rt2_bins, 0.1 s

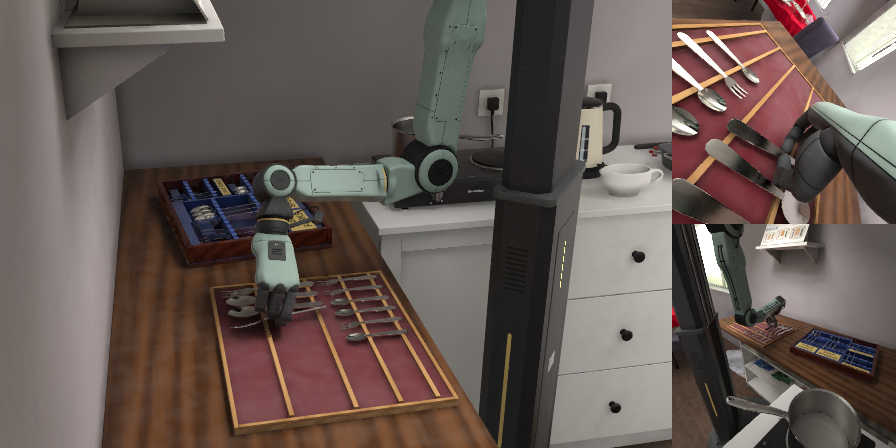R 264 402 20, 17 7 -98, -66 75 -6, 0, tips 22 44 129, 25 67 129, 8 53 77, -13 50 69. Base. Camera -508 1581 813, 44 -81 -39, -88 -48 0

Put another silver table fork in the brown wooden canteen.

0 129 127 136 128 128 128 255 128 128 128 128 128 128 128 128 128 127 129 128 128 128 128
